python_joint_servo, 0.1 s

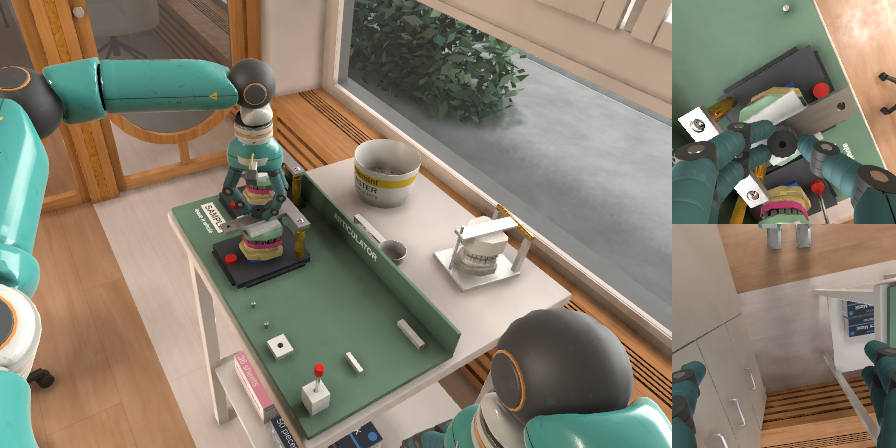R joints 123 51 -72 100 112 -97 -12, 436 -55 1081, 0 0 -100, 0 100 0, 126, tips 0 -75 146, 12 74 147, -12 74 147. L joints 87 107 -68 92 -74 88 164, 425 529 994, 0 0 -100, -92 40 0, 19, tips 0 19 146, 12 -16 147, -12 -18 147. Torso joints 437. Camera 238 -143 1553, 35 68 -65, 91 -40 7
right.servo_j([2.142, 0.897, -1.255, 1.752, 1.948, -1.694, -0.205])
right.gripper.move(0.126)
right.move_thumb(0.000, -0.075, 0.146)
right.move_index(0.012, 0.074, 0.147)
right.move_middle(-0.012, 0.074, 0.147)
left.servo_j([1.512, 1.864, -1.190, 1.614, -1.292, 1.534, 2.868])
left.gripper.move(0.019)
left.move_thumb(0.000, 0.019, 0.146)
left.move_index(0.012, -0.016, 0.147)
left.move_middle(-0.012, -0.018, 0.147)
torso.move(0.437)

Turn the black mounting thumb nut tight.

right.servo_j([2.142, 0.896, -1.255, 1.751, 1.948, -1.694, -0.205])
left.servo_j([1.506, 1.863, -1.193, 1.616, -1.293, 1.525, 2.859])
left.gripper.move(0.004)
left.move_thumb(0.000, 0.014, 0.144)
left.move_index(0.012, -0.012, 0.145)
left.move_middle(-0.012, -0.014, 0.145)
